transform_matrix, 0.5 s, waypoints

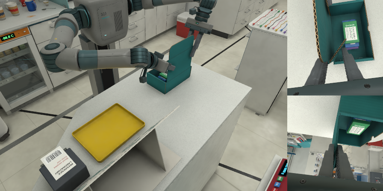R 666 -33 150, -5 82 -58, -100 -7 -1, 8. L 650 115 164, 4 -41 -91, -100 -7 -1, 34. Base. Camera 1212 -675 718, -57 48 -67, 66 75 -2
right matrix: 0.046 -0.998 -0.049 0.666 -0.575 -0.066 0.815 -0.033 -0.817 -0.009 -0.577 0.150; gripper: 0.008
left matrix: 0.058 -0.998 0.035 0.650 -0.908 -0.067 -0.414 0.115 0.416 -0.008 -0.909 0.164; gripper: 0.034
base: 0.000 0.000 0.000

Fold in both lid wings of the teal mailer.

right matrix: 0.044 -0.998 -0.048 0.666 -0.576 -0.065 0.815 -0.032 -0.817 -0.008 -0.577 0.150; gripper: 0.000
left matrix: 0.055 -0.998 0.039 0.657 -0.906 -0.066 -0.419 0.102 0.421 -0.012 -0.907 0.165; gripper: 0.000
